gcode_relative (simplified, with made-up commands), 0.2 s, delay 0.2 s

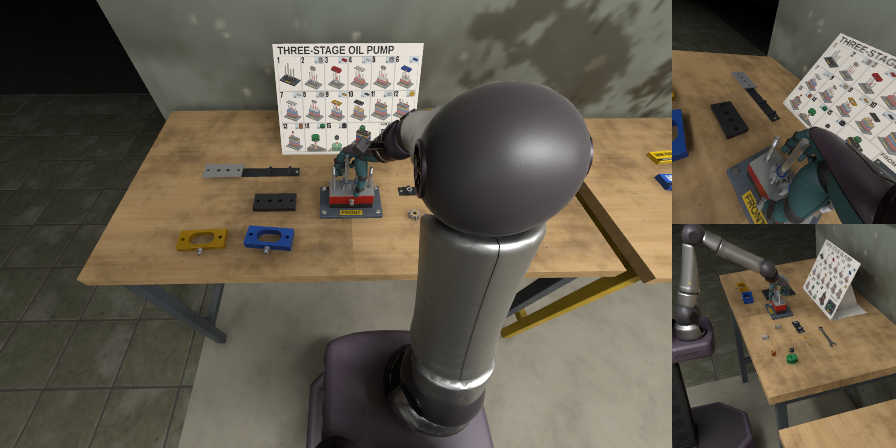R 503 136 86, -15 24 -96, 84 55 0, 70, tips 15 4 124, 21 89 126, 4 89 126, -12 90 121, -27 91 109. Camera 14 155 594, 57 1 -82, 2 -100 0

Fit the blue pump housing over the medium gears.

G91 G1 X-1.5 Y1.1 Z42.0 A0.0 B0.0 C0.0 S69.9
